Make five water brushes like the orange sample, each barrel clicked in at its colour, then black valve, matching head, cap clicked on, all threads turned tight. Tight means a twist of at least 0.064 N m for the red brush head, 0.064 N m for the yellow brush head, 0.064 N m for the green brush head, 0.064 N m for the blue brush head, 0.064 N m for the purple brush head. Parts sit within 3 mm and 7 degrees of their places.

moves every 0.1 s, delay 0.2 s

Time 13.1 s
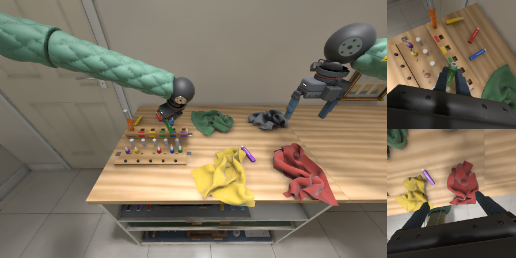C540 R594572349500600500600500503110e687547271 L465598383459582540570500571019e374505337

L487497512509516506500
L489497512509515506500
L490498511509515505500
L492499510510516504500
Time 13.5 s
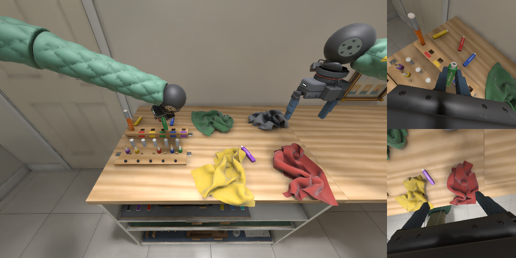C540 R594572349500600500600500503110e687547271 L460597389463572559585500553019e369503333

L493501509510516504500
L493503508510516504500e480516494
L495503507510516503500e475528494
L496505506511516502500e475530494
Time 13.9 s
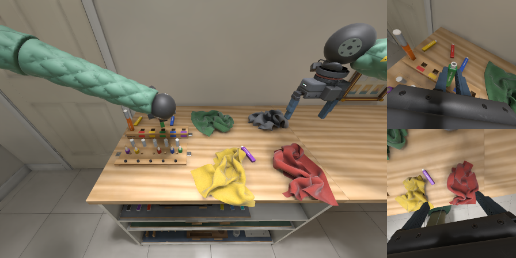C540 R594572350500600500600500503110e687547271 L457597394474560576595500532019e363504330

L499505504511516501500e475532493
L500507502510515501500e474536493
L500508501507511500500e482531495
L500508500505507500500
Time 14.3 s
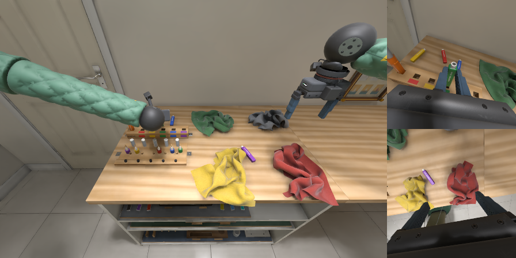C540 R594572350500600500600500503110e688547271 L457600396492548587600500509019e352515326

L501506499503504500500
hold
hold
hold
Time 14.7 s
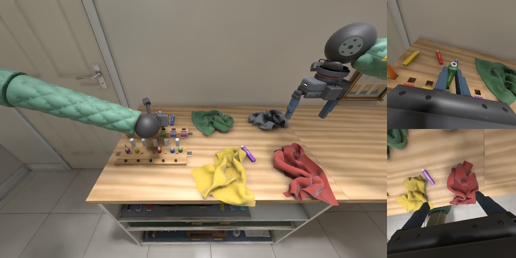C540 R594572350500600500600500503110e688547271 L457603397500542591600500500019e347523324

L499505499e499515504
L500511499e496528505
L499514499e497526505
L499513499
L500514499
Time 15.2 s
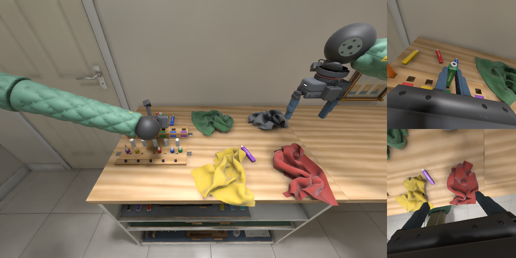C540 R594572350500600500600500503110e687547271 L457606397500542591600500500019e345529325

L500516499
L500517499
L500516499
L499516500
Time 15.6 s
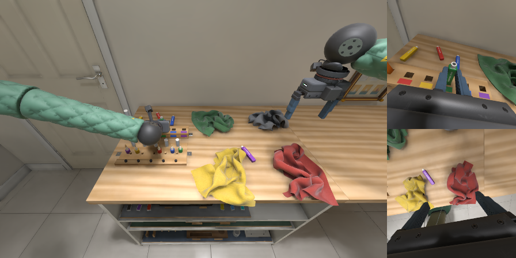C540 R594572350500600500600500503110e688547271 L457612397499542591600501500019e346534327

hold
hold
hold
L500503500
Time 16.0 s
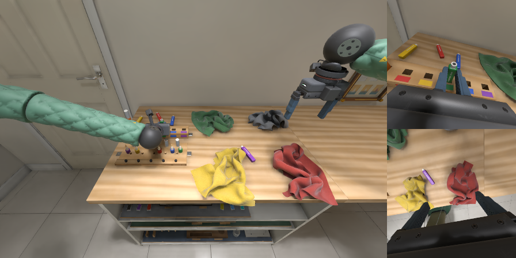C540 R594573350500600500600500503110e688547272 L457615397499540592600500500019e346537328

L500500500498500499511
L500499500
hold
hold
hold
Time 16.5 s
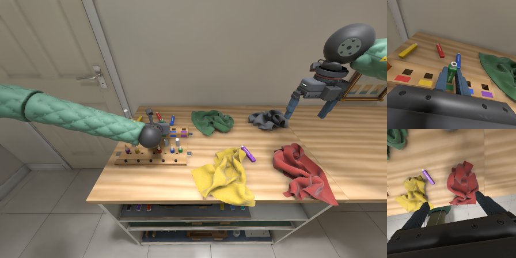C540 R594572350500600500600500503110e688547271 L457614397499542591600500501019e346537327

hold
hold
hold
L499496498
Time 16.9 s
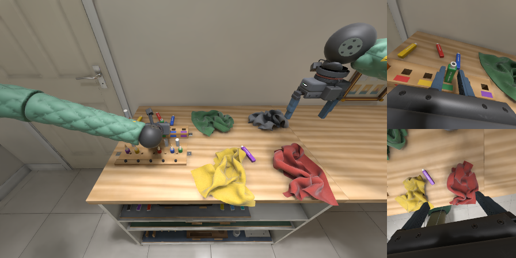C540 R594572350500600500600500503110e688547271 L458615397500542591600500501030e346536327

L499486494
L499476491499500500503e498484495
L498470491497499500500e498477493
L498470494493497500500
L496475502488495500500
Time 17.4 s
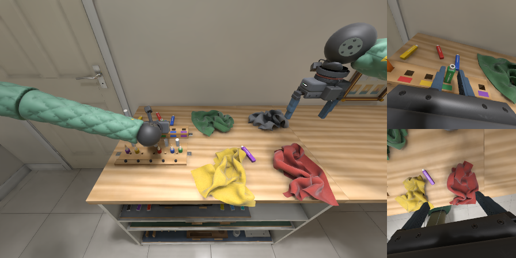C540 R594572349500600500600500503110e688547270 L457610395500542591600500500030e345533325

L494480510484494499500
L491487519482493499500
L489492525482493498500
L488496530482493497500
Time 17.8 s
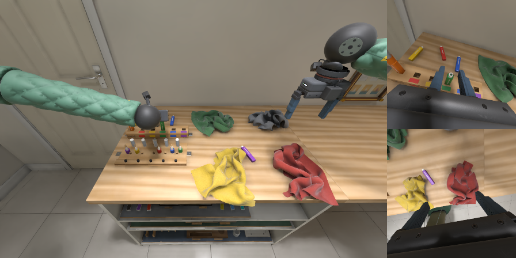C540 R594572350500600500600500503110e688547271 L456599396495556583600500507033e345522322

L487500533482493497500
L486505536482493497500e516498514
L487509538482493496500e518502517
L486513538482492496500e519508520
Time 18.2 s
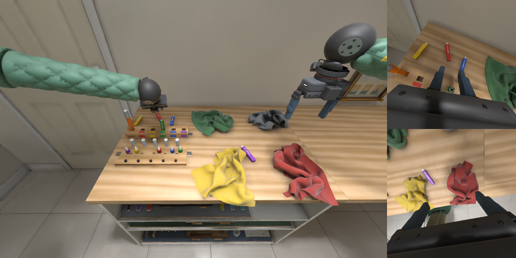C540 R594572350500600500600500503110e688547271 L451598408489576564599500517033e348517323

L487516537483493495500e520514522
L487518535484493495500
L488521531483493495500
L490523528483493494500
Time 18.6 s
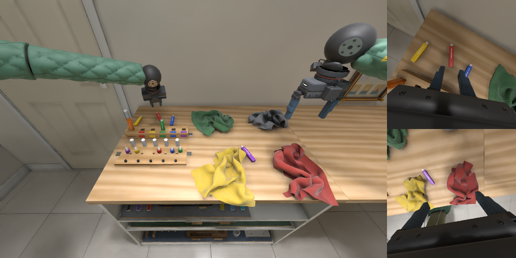C540 R594572349500600500600500503110e688547270 L446604425489591541596500527033e354519329

L493525522484493493500
L494527515484493493500
L496526509485493494500e521526519
L497525503490495496500
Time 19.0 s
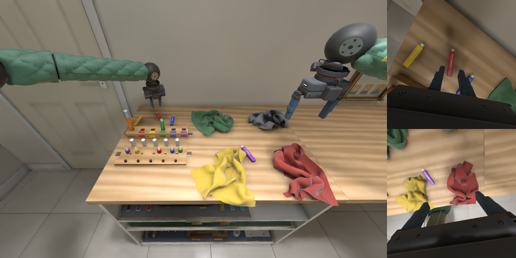C540 R594572349500600500600500503110e688547270 L442614437494599516593500537033e361529337

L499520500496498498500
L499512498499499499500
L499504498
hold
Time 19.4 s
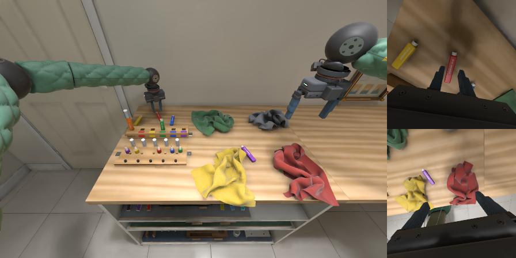C540 R594572349500600500600500503110e688547270 L442624439500600500590500544033e366537342

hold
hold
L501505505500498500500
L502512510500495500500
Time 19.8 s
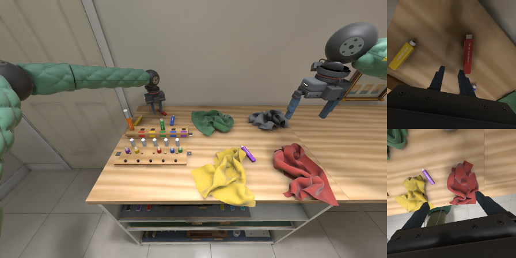C540 R594572349500600500600500503110e688547270 L442626439500600500590500544033e366538342

L501515508
L500513503500498500500e511511508
L499507500e509506506
hold
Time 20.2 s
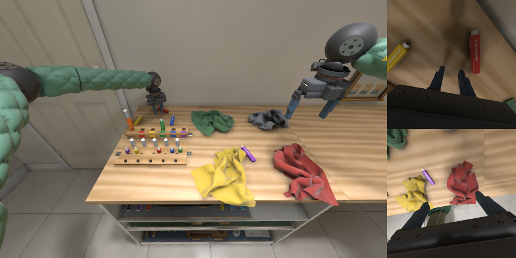C540 R594572349500600500600500503110e688547270 L442630442500600500588500548033e368541344

hold
L499498499500500500467
L499499499
hold
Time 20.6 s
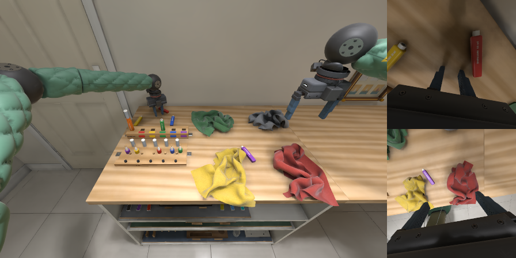C540 R594572349500600500600500503110e688547270 L442633442500600500587500548033e369541344

hold
hold
hold
hold
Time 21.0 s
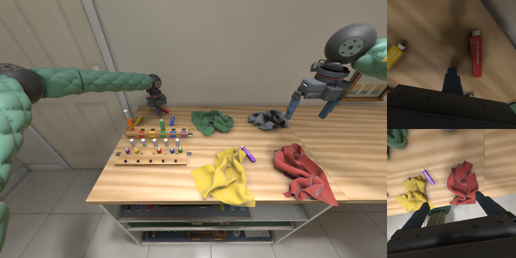C540 R594573349500600500600500503110e688547270 L442633442500600499587500548000e369541344

hold
L499499499501500500532
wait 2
L500498499
hold
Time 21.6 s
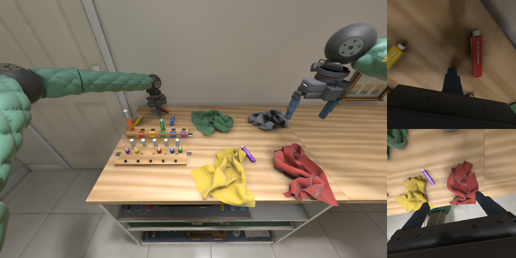C540 R594573349500600500600500503110e688547270 L442633442500600500587500548006e369541344

hold
L499493499
L499483499
L499475499
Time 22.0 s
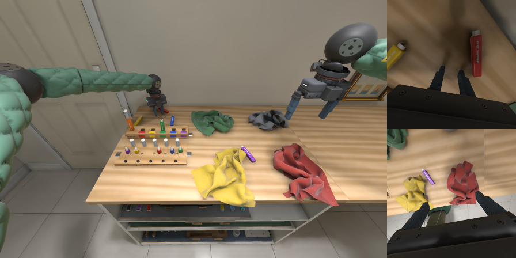C540 R594573349500600500600500503110e688547270 L442633442500600500587500548032e369541344

L499474498e505493502
L500484499e507498504
L500499499e508503505
L499510499
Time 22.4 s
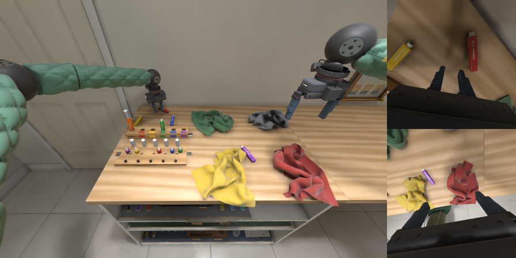C540 R594572349500600500600500503110e688547270 L442625442500600500587500549032e368538343

hold
L499501499
hold
hold
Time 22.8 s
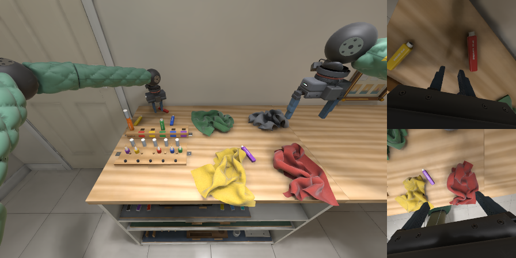C540 R594572349500600500600500503110e688547270 L442626442500600500587500548032e368537343

hold
hold
L501495501500496500500
L503490505500491499500
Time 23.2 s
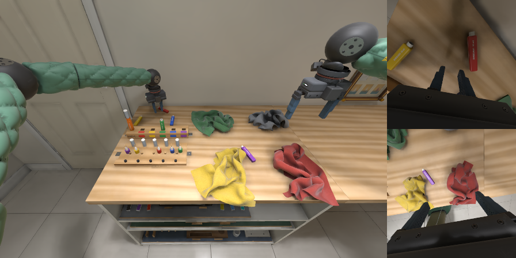C540 R594572349500600500600500503110e688547270 L442626442500600500587500548032e368537344

L508488512500486499500
L513491519500483500500
L517497522500482500500
L516503521500483500500e535510519
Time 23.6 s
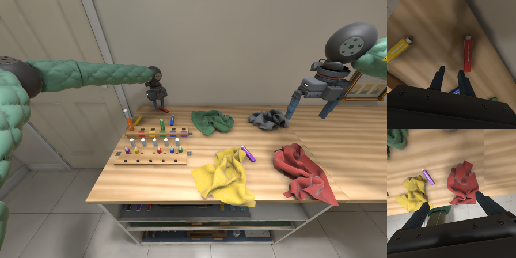C540 R594572349500600500600500503110e688547270 L445623446501600500579500561032e371537345

L510507514500486500500e528510515
L503507506500491500500e518508509
L499505501500495500500e511508505
hold
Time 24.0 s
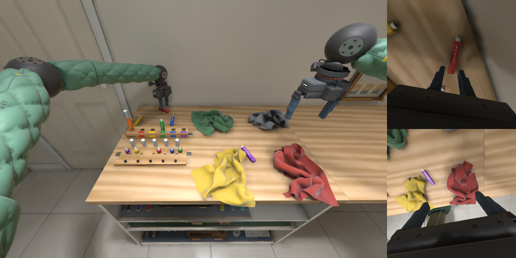C540 R594573349500600500600500503110e687547270 L450625454500600499564500577032e381539350

hold
hold
hold
hold
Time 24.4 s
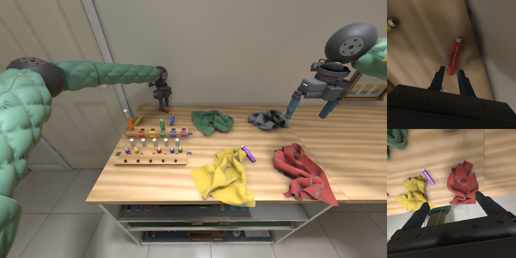C540 R594572349500600500600500503110e688547270 L451626454500600499562500579032e382539351

L499506499
L499513500501501500500
L500516500
L500512499
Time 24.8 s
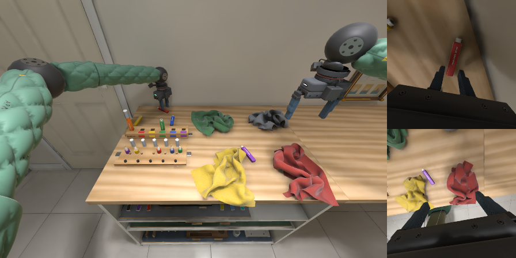C540 R594572349500600500600500503110e687547270 L450628454500600499562500579032e382540351

L500506498
hold
hold
L499498499500500500468
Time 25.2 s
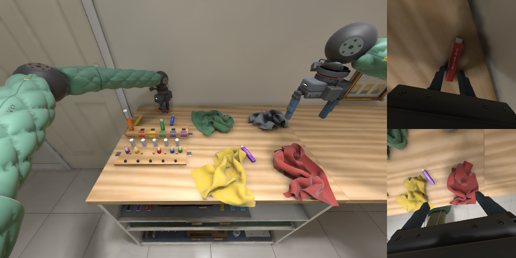C540 R594572349500600500600500503110e687547270 L451633454500600500562500578032e382543351

hold
L499499499
hold
L499499499
hold
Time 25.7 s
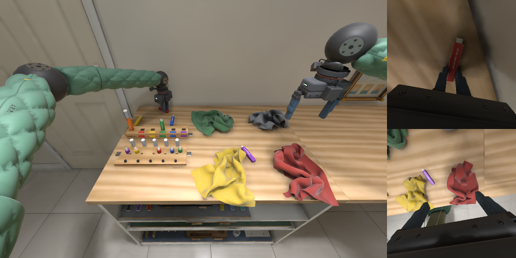C540 R594572349500600500600500503110e687547270 L451633454500600500562500578019e383543352

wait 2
L499490497
L499482494
L499481482e494490496
L499488468e486489492
L499494460e481494490
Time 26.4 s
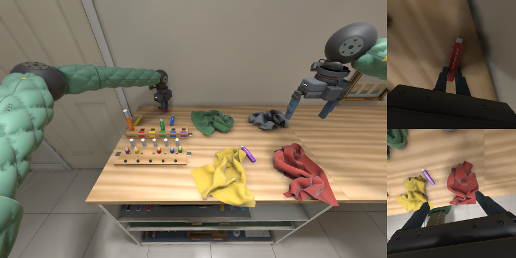C540 R594572349500600500600500503110e687547270 L451629453500600500562500578019e381541351

L499499460e482497490
L499504470
L499509481
L500512492
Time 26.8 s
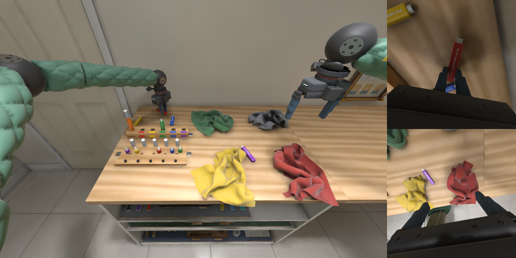C540 R594572349500600500600500503110e688547270 L451627439500600501562499578019e372536345

L499513497500500500513
L499508499
hold
hold
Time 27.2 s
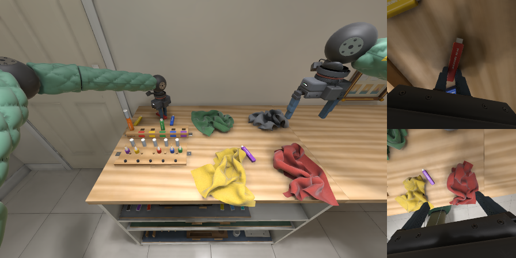C540 R594572349500600500600500503110e688547270 L451632434500600500563500578020e369537344

L499498499499500499500
L496498501497500496500
L493498504495500493500
L490497507491500489500e500521502
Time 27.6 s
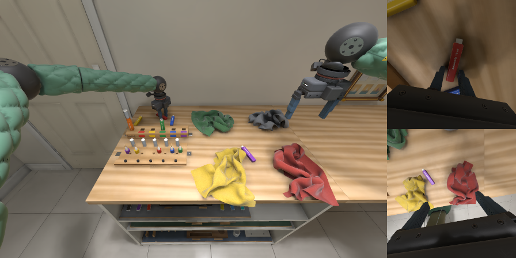C540 R594572349500600500600500503110e688547270 L451632434500600500563500578032e369538344

L488498508489500486500e502525504
L487499509488500484500e504528505
L487500508489500485500
L490500506491500488500
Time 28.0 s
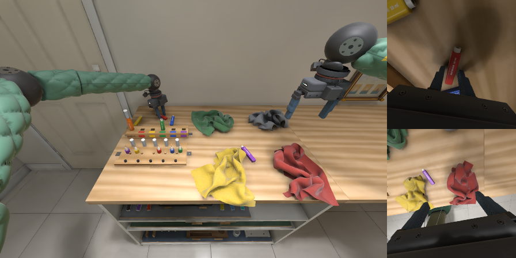C540 R594572349500600500600500503110e688547270 L447632437515598488562500578032e367544344

L492500504493500491500
hold
L498498500499500498500
hold
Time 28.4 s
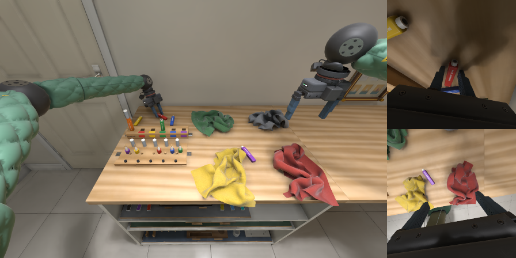C540 R594572349500600500600500503110e688547270 L443633440532591474563500578032e368553344

L499499499500500500468
hold
hold
hold
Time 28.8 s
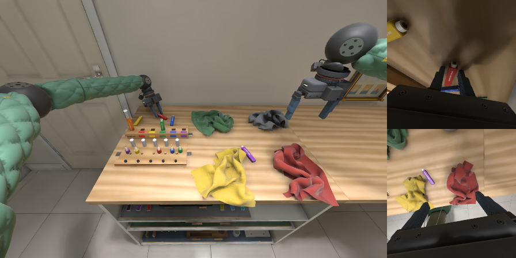C540 R594572349500600500600500503110e688547270 L443633441533590473563500578032e367554344

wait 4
L500499499
hold
hold
hold
L499488499502501502500
L498477498503503504500
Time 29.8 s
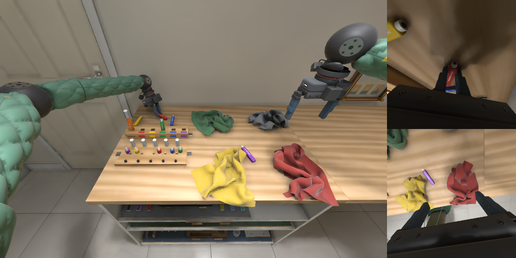C540 R594572349500600500600500503110e688547270 L443633441533590473563500578019e368554345

L497467497507505507500e504477502
L495464494510508510500e502468499
L493463491512509513500
L492467488512509513500
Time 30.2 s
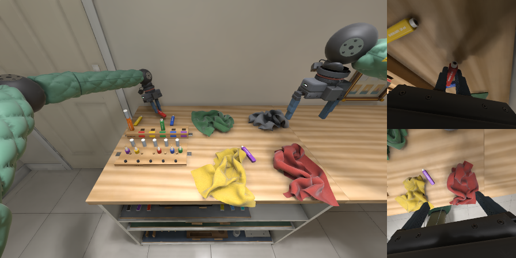C540 R594572349500600500600500503110e688547269 L442624440525594478567499574019e367548343

L492470486512510511500
L491472483512510511500
L491475480513510510500e489476487
L493476478514510510500e488476485
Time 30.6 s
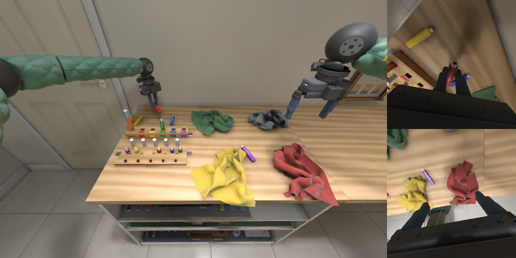C540 R594572349500600500600500503110e688547270 L439610435506600494577500564019e362533339

L492480476514509510500e486479483
L492483475514509509500
L491484474514510509500
L491487474514510508500
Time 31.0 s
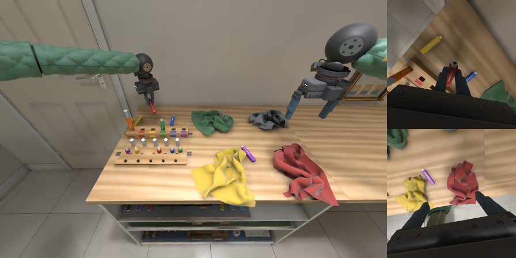C540 R594572349500600500600500503110e688547270 L436601426491599515585500553019e355523331

L492490473515510507500
L492492473515509507500
L493494474515509506500e483497481
L493496476515509506500
